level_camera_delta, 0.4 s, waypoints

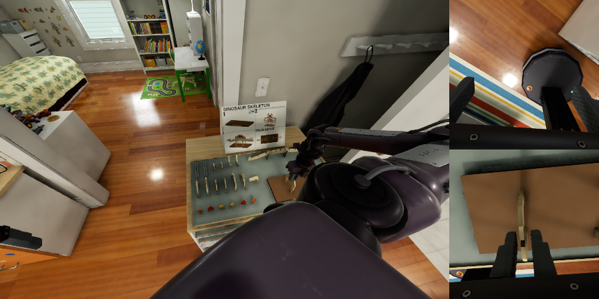R 342 651 392, 0 100 -1, 98 1 18, 15. L -448 367 25, 0 100 0, 77 0 64, 110. Base. Head -40 48. Camera 1587, 0 75 67, 100 0 0

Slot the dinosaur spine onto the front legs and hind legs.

R500475506500491500505 L500500499500500500500 B500500500 E500500
